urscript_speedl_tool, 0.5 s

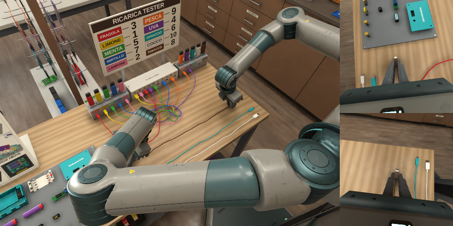R 315 861 701, 33 92 21, 54 0 -84, 14. L -164 861 382, -33 92 -22, -56 0 83, 11. Base. Camera 876, 1 80 60, 100 -1 0

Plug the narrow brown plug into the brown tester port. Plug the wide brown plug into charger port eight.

speedl(in_tool([0.005, -0.017, -0.078, 0.07, 0.01, -0.17]), a=5) # right
rq_move(255) # right
speedl(in_tool([0.006, 0.012, -0.067, -0.06, 0.00, 0.15]), a=5) # left
rq_move(255) # left
set_base([0.000, 0.000, 0.000])
